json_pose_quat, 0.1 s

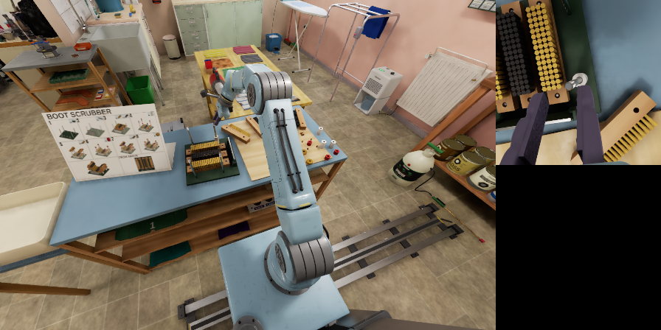R 708 86 160, 4 55 -84, 100 -8 0, 29. Base. Head -19 52. Camera 11 161 665, 59 -20 -78, -32 -95 0
{"arm": {"position": [0.708, 0.086, 0.160], "rotation": [0.194, -0.703, -0.651, -0.209], "gripper": 0.029}, "base": [0.000, 0.000, 0.000], "head": [-0.328, 0.901]}

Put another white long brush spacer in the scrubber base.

{"arm": {"position": [0.690, 0.040, 0.162], "rotation": [0.192, -0.709, -0.645, -0.211], "gripper": 0.033}}
